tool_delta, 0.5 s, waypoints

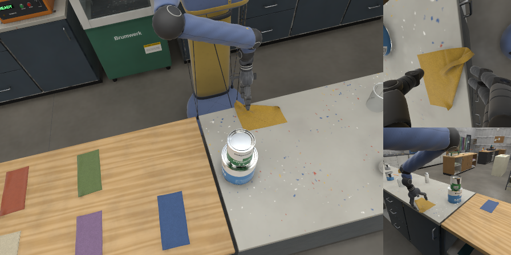R 191 1136 929, 3 93 -37, 3 37 93, 106, tips 0 -65 177, 15 63 179, -15 63 179. Camera 1210, -8 83 56, 100 9 0

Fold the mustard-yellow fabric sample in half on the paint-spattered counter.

R475473518491509540534t500484500i500517500m500516500
